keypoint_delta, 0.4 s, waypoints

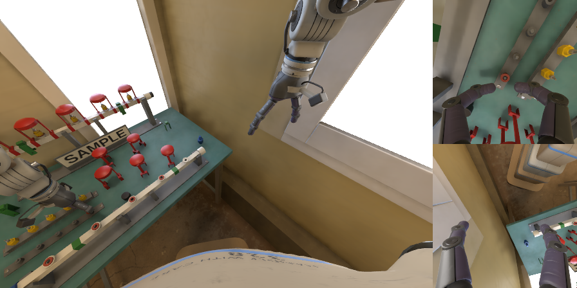R 167 276 317, 0 100 0, -93 0 -36, 126, tips 0 -74 146, 0 74 147. L -471 539 164, 0 100 0, -97 0 24, 29, tips 0 23 130, 0 -23 131. Base. Camera 588, 0 75 66, 100 0 0

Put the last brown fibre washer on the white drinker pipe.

R500500500500500500500500500i500500500 L503535502495499502504500500t500500500i500499500 B500500500
